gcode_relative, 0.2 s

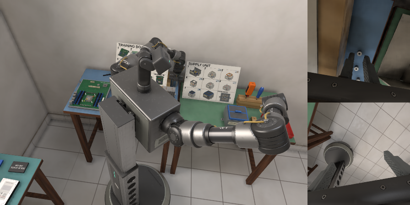R 401 -490 1212, 0 0 -100, 0 -100 0, 110. L 610 328 886, -4 4 -100, 70 -71 -5, 21. Base. Camera -422 -629 2129, 45 52 -73, 79 -61 4

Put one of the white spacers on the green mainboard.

T2 G91 G1 X0.4 Y-0.1 Z-9.7
